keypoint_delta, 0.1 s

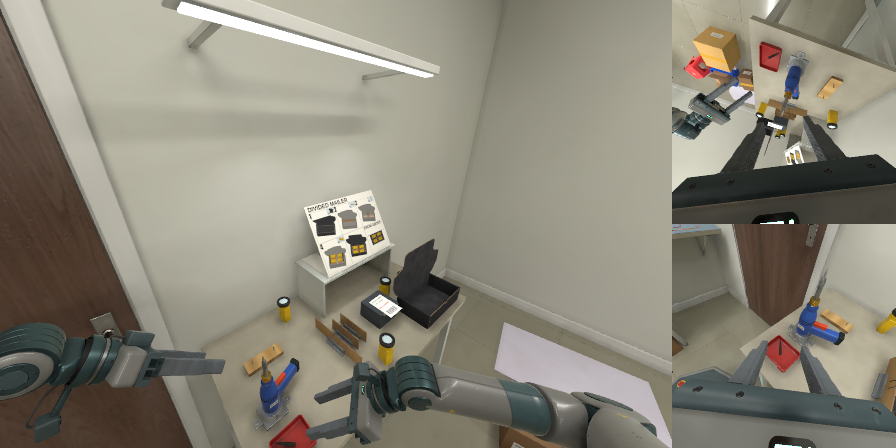R -42 613 319, -75 65 12, 16 0 99, 60. L -271 459 335, 57 67 47, -81 35 47, 71. Base. Camera 1566, 0 39 92, 100 0 0

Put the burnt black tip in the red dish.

done
